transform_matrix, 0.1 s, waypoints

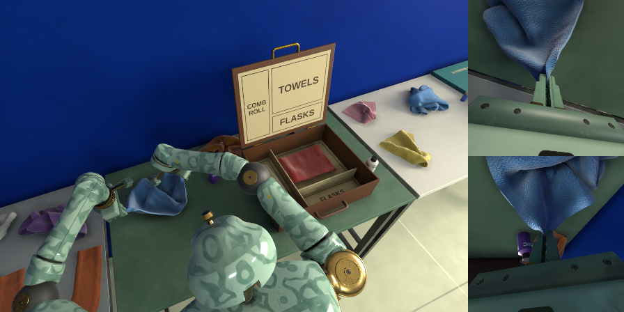R 690 26 111, 37 -20 -91, 77 61 18, 4. L 610 267 110, 17 -11 -98, -99 -4 -16, 4. Base. Camera 17 48 924, 62 -22 -75, -38 -93 -5
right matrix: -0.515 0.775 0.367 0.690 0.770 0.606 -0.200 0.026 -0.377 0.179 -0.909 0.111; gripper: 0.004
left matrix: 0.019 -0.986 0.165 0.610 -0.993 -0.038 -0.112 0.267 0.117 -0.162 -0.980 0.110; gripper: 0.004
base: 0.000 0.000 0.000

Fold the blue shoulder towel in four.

right matrix: -0.390 0.852 0.350 0.671 0.871 0.465 -0.162 0.016 -0.300 0.241 -0.923 0.150; gripper: 0.001
left matrix: 0.011 -0.983 0.182 0.608 -0.993 -0.033 -0.117 0.280 0.121 -0.180 -0.976 0.149; gripper: 0.002
